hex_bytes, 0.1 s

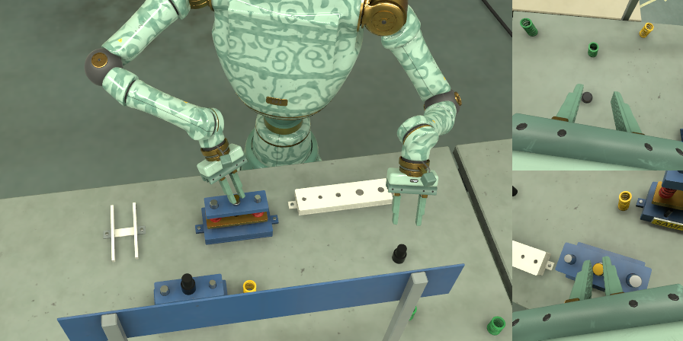R -47 1384 904, 35 82 -44, -79 0 -62, 17. L 363 1343 811, -4 82 -58, -100 0 7, 44. Base. Camera 1528, 0 82 58, 100 0 0

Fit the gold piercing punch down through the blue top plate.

7FC80080D800800800FEF800800800800800800992800800800
